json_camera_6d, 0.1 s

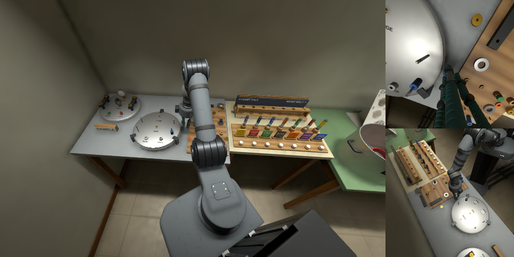R -56 -12 1010, -14 62 77, 44 -66 61, 24. Base. Head -28 51. Camera 832, 0 -63 -78
{"arm": {"position": [-0.056, -0.012, 1.010], "rotation": [-0.888, -0.423, 0.181, 0.439, -0.660, 0.610], "gripper": 0.024}, "base": [0.000, 0.000, 0.000], "head": [-0.490, 0.893]}

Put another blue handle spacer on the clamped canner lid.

{"arm": {"position": [-0.053, -0.002, 0.974], "rotation": [-0.876, -0.441, 0.196, 0.462, -0.650, 0.603], "gripper": 0.015}, "base": [0.000, 0.000, 0.000], "head": [-0.489, 0.892]}
